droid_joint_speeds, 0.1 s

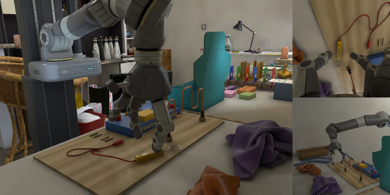R joints -7 73 -55 45 20 100 131, 777 -136 864, -8 1 -100, -98 18 8, 55, tips 0 -40 176, 30 125 157, 0 38 178, -30 125 157. Torso joints 715. Base. Camera 1173 -512 1098, -70 67 -25, 69 72 -3

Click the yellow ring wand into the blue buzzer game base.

[-0.03, -0.02, 0.00, 0.09, 0.02, -0.06, -0.02, 0.63, 0.000, 0.000, 0.000, 0.000, 0.000, 0.000, 0.000, 0.000, 0.000, 0.000, 0.000, 0.000, 0.000, 0.000, 0.000, 0.00]
